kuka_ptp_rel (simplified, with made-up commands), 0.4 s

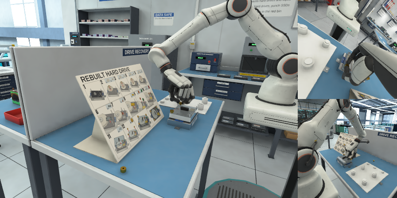R joints -19 40 88 -21 107 162, 488 183 55, -4 0 -100, -100 4 4, 2, tips 26 50 154, 26 82 156, 9 64 89, -15 61 80, -31 59 72. Torso joints 590. Base. Camera 218 1053 369, 45 -84 -31, -88 -48 4

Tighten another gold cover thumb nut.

PTP_REL {A1 -4.71, A2 0.38, A3 -0.71, A4 -10.45, A5 2.57, A6 -12.34}
GRIP(5.4)
SET_thumb({thumb_x -1.1, thumb_y -13.0, thumb_z 4.1})
SET_index({index_x -2.3, index_y 11.5, index_z 3.8})
